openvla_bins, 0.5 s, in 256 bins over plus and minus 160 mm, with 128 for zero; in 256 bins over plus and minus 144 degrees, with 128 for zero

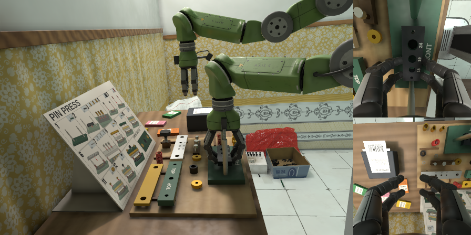R 54 -104 1030, 9 95 31, -12 32 -94, 32, tips 18 -24 147, 18 24 147, -18 24 147, -18 -24 147. L 141 116 794, 8 95 31, 99 -4 -13, 34, tips 18 25 146, 18 -25 146, -18 -25 146, -18 25 146. Base. Camera 420, -9 -95 -31

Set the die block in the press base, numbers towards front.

128 128 128 128 128 128 66 128 128 128 128 128 128 128 128 128 128 128 128 129 134 129 128 128 128 39 128 128 128 128 128 128 128 128 128 128 128 128 128 128 128
